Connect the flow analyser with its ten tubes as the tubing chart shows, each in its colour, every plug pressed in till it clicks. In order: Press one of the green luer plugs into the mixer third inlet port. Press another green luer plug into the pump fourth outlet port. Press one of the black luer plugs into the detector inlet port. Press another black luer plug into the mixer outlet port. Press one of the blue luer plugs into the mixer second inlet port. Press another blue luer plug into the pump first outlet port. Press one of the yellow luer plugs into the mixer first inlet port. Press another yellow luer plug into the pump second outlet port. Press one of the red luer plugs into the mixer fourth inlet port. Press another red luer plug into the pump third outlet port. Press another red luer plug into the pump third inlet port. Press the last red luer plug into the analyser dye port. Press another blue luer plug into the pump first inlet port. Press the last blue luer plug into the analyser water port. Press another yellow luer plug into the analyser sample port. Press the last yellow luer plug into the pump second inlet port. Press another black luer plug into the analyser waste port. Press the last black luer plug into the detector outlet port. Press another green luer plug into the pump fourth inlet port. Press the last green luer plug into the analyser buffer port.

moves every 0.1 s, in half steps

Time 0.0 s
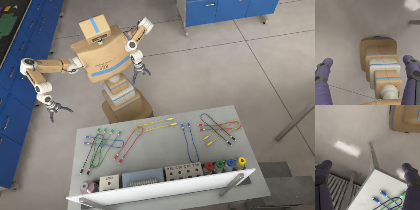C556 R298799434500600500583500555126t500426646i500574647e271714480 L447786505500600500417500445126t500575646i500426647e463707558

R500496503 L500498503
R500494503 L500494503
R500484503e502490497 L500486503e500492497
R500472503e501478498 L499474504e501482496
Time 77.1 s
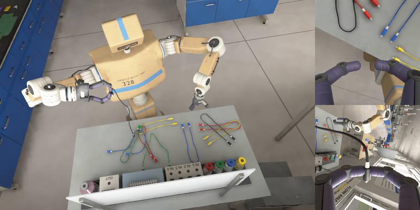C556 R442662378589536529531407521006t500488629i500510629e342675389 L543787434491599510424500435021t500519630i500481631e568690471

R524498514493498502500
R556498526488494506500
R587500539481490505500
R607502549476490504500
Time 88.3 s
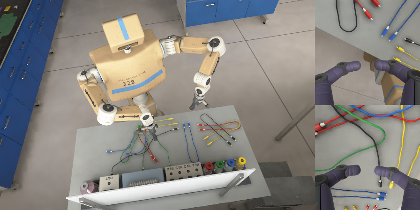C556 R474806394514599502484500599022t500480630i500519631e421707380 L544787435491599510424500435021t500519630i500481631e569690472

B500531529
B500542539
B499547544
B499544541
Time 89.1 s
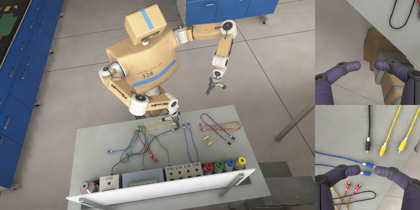C556 R510806414513599504468500595022t500480630i500519631e458707390 L572787466489599508436499423021t500519630i500481631e590689505

hold
hold
hold
hold
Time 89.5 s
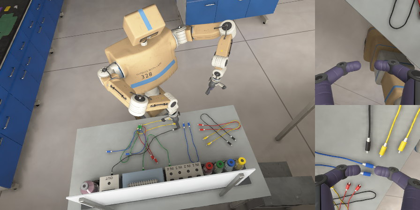C556 R510806414513599505468500595022t500480630i500519631e459707391 L572787466489599508436499423021t500519630i500481631e590690506

hold
R491520498500502500500
R491542498500504500500
R490560500500506500500 L499498502
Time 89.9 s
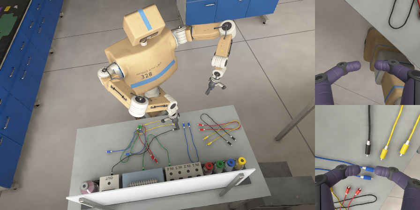C556 R509811414513599505469500595022t500480630i500519631e459711391 L572787466489599508436500423021t500519630i500481631e590690506

R487568497498506499500
R487558497500504497500
R491540498
R496528499
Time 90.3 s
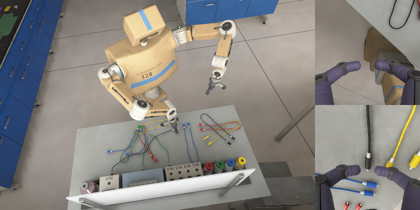C556 R507824413513599504472500596022t500480630i500519631e459720392 L572787466489599508436500423021t500519630i500481631e590690506

R496524499
R494522501
R496522502
R497512500
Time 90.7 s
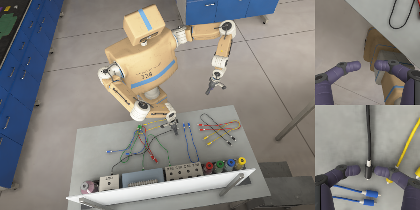C556 R507829413514599504472500596022t500480630i500519631e459725393 L572787466489599508436500423021t500519630i500481631e590690506

hold
hold
hold
Rt500504500i500495500
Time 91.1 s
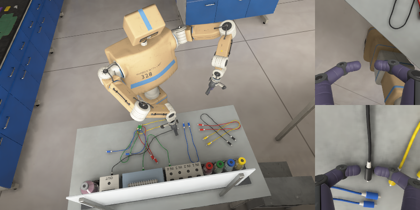C556 R507830413514599504472500596022t500481630i500519630e459725393 L572787466489599508436500423021t500519630i500481631e590690506

hold
Rt500504500i500495500
Rt500503500i500495500
Rt500503500i500495500
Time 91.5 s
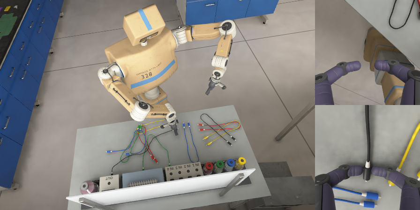C556 R507830413514599504472500596012t500485630i500514630e459725393 L572787466489599508436500423021t500519630i500481631e590690506

Rt500503500i500498500
Rt500502498i500494497
Rt500510493i500483488
Rt500516488i500473479
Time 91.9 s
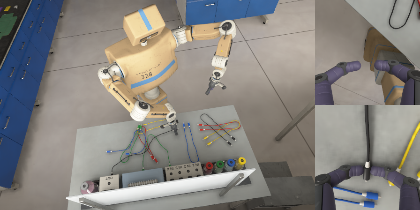C556 R507830413514599504472500596008t500486629i500511630e459725393 L572787466489599508436500423021t500519630i500481631e590690506

Rt500518487i500473478
Rt500519487i500472479
hold
Rt500518488
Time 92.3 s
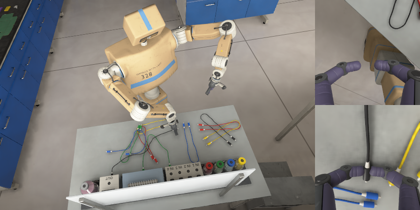C556 R507830413514599504472500596006t500488628i500510629e459725393 L572787466489599508436500423021t500519630i500481631e590690506

hold
hold
R497472500
R496442499500502500500
R487416494500512503500e491438480
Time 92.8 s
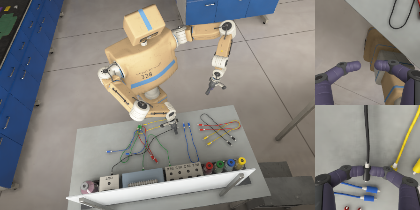C556 R507824413514599504473500596006t500488629i500510629e458721391 L572787466489599508436500423021t500519630i500481631e590690506

R471402485500522503500e475426470
R445410466502534504500
R420434449502544504500
R403464438501554506500
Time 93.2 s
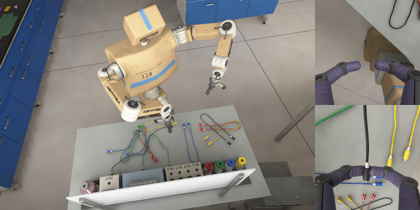C556 R496806406513599501497499600006t500488629i500510629e447708382 L572787466489599508436500423021t500519630i500481631e590689506

R397488433501558506500
R394498434501562506500e408496462
R396502435502564504500e408498470
R394502434500568503500e402500478
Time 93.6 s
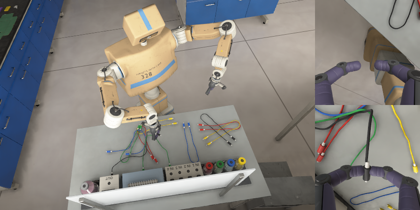C556 R474805391509599496542499591006t500488629i500510629e427707374 L572787466489599508436500423021t500519630i500481631e590690506

R396500432499568502500e400498487
R397502433498568503500
R394502434496568502500
R397502436496560499500
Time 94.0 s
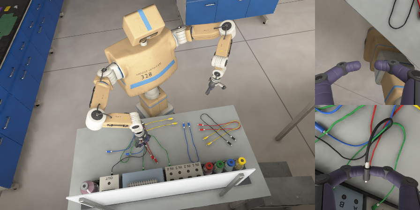C556 R452806375505599491581501558006t500488629i500510629e404707372 L572787466489599508436500423021t500519630i500481631e590690506

R400502436496556499500
R409504435496548499500
R425508440497538498500
R443516437498532499500e471508510
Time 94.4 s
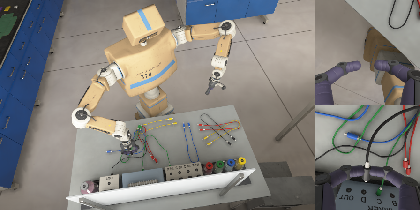C556 R432808361503599488597500525006t500488629i500510629e385709376 L572787466489599508436500423021t500519630i500481631e590690506

R461524433497524500500e499514502
R481532431497514500500e517526495
R497538433
R505536443
